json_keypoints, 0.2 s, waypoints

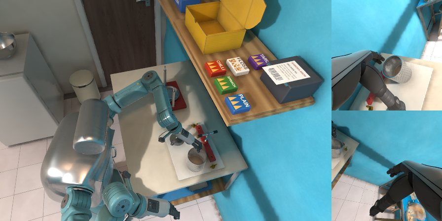R 471 -275 346, 0 0 -100, 100 0 0, 96, tips 15 -12 123, 21 106 124, 4 106 125. L 572 78 163, 0 0 -100, -98 18 0, 96, tips 15 22 117, 21 -116 118, 4 -117 120. Base. Camera 503 -443 1144, -4 61 -80, 100 7 1
{"right": {"points": [470.6, -275.2, 465.8, 412.6, -275.2, 345.8, 528.6, -275.2, 345.8], "thumb": [15.0, -12.0, 123.1], "index": [21.2, 105.6, 124.3], "middle": [4.0, 106.3, 125.3]}, "left": {"points": [571.5, 77.8, 283.0, 514.7, 88.3, 162.9, 628.8, 67.0, 163.1], "thumb": [15.1, 22.0, 117.5], "index": [21.0, -115.6, 117.9], "middle": [4.1, -116.8, 119.6]}, "base": [0.0, 0.0, 0.000]}

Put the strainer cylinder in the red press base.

{"right": {"points": [470.7, -275.3, 465.8, 412.6, -275.2, 345.8, 528.6, -275.3, 345.8]}, "left": {"points": [587.8, 73.9, 289.0, 531.0, 84.4, 168.9, 645.1, 63.1, 169.1], "thumb": [15.0, 22.1, 117.8], "index": [21.0, -115.6, 117.8], "middle": [4.1, -116.4, 120.3]}, "base": [-0.2, 0.0, 0.000]}
